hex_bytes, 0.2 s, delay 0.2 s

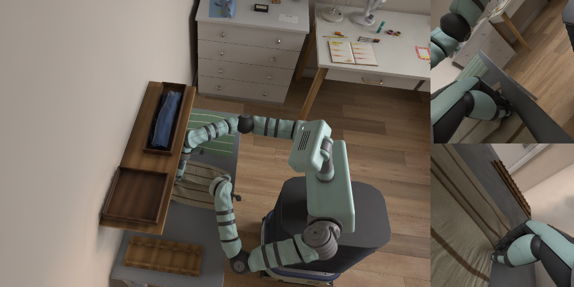R -119 1297 672, -17 98 1, -28 -4 -96, 0, tips 14 35 105, 17 48 105, 4 43 106. L 94 1297 627, -1 100 -2, -21 -2 -98, 0, tips 13 -38 105, 21 -37 104, 4 -37 104. Base. Camera 2111, 3 83 55, 100 -4 0

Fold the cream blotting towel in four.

8118177267566E2813FFF8008008008008008008008008008407FE73380D83B7E4FFF800800800800800800800800800800800800
